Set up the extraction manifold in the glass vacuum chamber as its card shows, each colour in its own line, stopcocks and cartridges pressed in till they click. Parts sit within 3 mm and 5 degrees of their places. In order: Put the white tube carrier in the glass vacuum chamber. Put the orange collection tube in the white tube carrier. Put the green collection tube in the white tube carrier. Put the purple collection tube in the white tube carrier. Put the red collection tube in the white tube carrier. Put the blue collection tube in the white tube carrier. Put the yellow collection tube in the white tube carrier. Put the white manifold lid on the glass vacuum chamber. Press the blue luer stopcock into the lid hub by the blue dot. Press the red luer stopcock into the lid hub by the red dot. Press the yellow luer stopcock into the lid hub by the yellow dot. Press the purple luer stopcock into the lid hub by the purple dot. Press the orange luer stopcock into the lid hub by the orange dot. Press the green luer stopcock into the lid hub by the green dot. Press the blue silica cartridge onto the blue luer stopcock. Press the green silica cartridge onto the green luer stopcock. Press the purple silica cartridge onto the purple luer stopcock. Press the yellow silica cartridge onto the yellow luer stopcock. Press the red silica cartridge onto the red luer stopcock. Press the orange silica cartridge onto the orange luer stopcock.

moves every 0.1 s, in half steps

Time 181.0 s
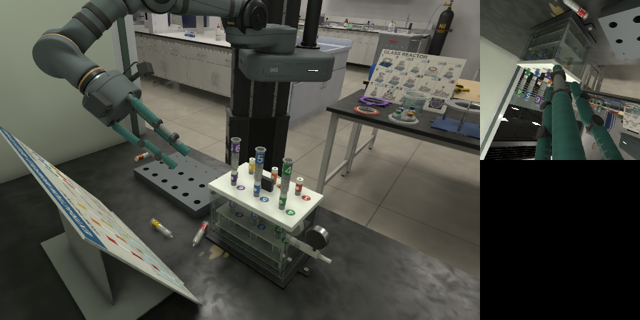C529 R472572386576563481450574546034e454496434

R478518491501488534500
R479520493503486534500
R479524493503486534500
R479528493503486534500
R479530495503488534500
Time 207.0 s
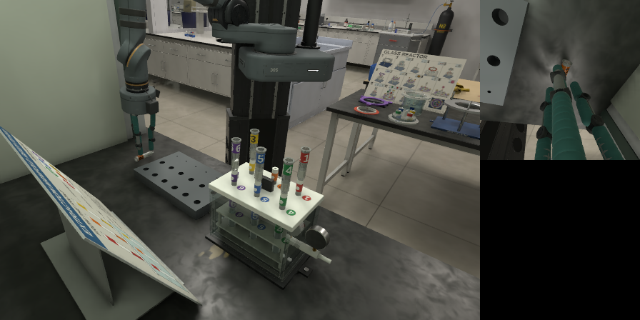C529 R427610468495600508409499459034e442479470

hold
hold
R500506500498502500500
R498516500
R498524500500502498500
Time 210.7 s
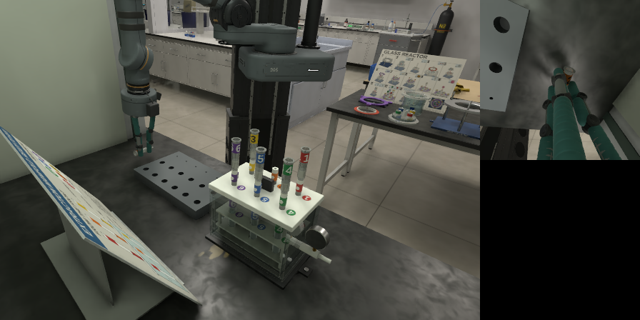C529 R428610466493600506408496461023e439479466

R533462477491502509500e549462505
R533476477491504509500
R532484473491504507500
R534486473491504507500
R536484472489504510500e550488495
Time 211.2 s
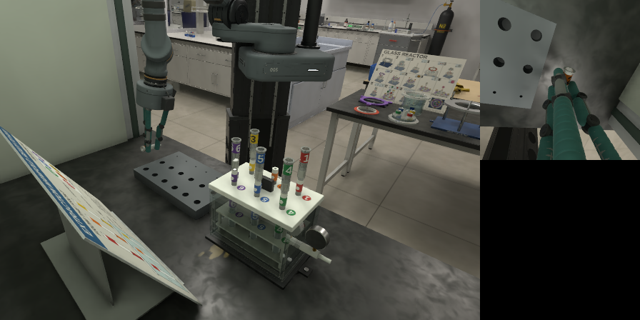C529 R437604460483599499408484465023e453472466

R549476461486506514500
R566468442483506521500
R578462436479508523500
R582462436479508523500
R580462438479508523500
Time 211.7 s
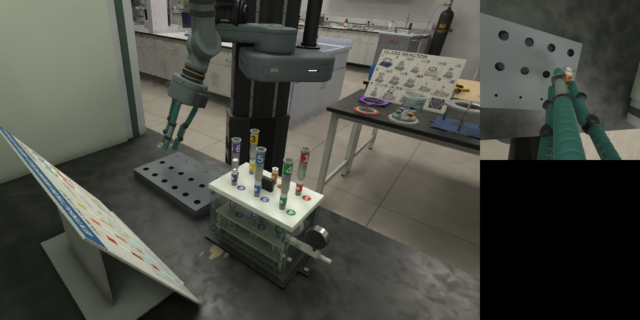C529 R456594445464592484411461476023e480468459

R578462436481508525500
R578462436481508525500
R580462436481508525500
R578462438480508527500
R578462438480508527500
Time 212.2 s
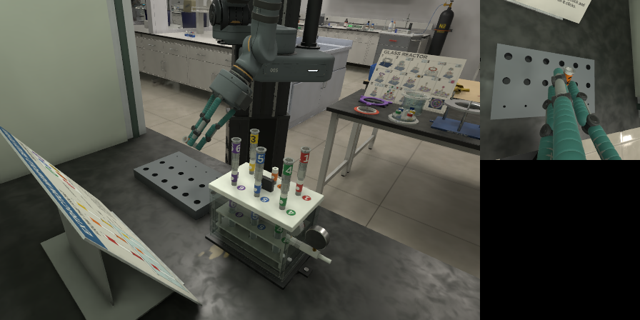C529 R477584428442576471422438492023e517468448

R580462438481510525500e607518511
R580462438481510525500
R579462444481508525500
R580462438479506525500
R581462434479508525500
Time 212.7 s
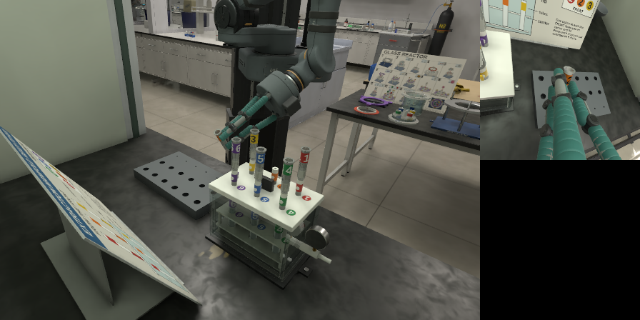C529 R498573411424555464438422511023e544473446

R580462436480508527500
R580460440480508527500
R580460438479506525500
R580462436479506525500
R580462436480506527500
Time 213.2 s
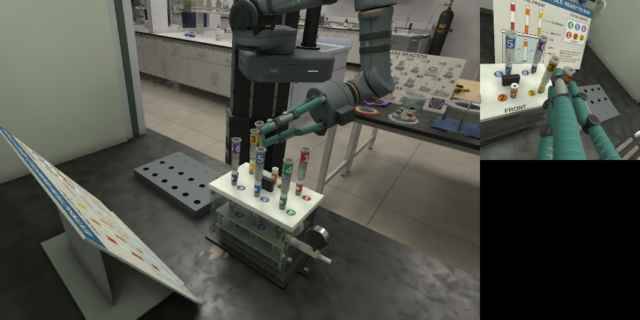C529 R518563397413532463457415529023e565484437

R580460436478506527500
R571462435480506527500
R523484438485504520500
R472508445490500514500
R452522460493498507500
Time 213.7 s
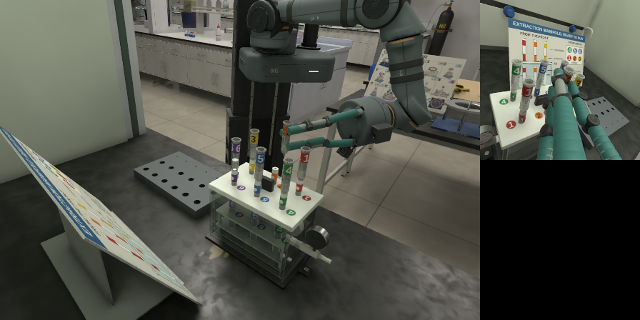C529 R529557381406509466476414544023e577499426

R465524479498498502500
R484516490
hold
hold
hold
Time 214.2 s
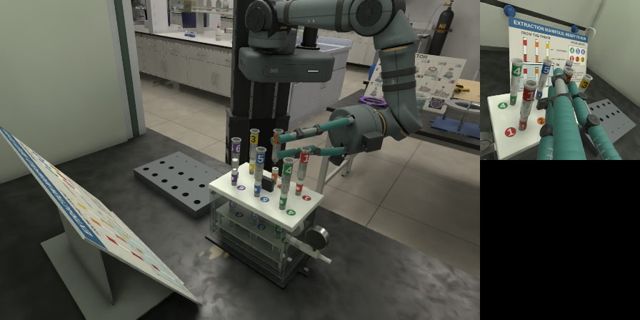C529 R524561379406508465476414545023e574502423

hold
hold
R504506499498498502500
R504514499
R504518499
R502520500
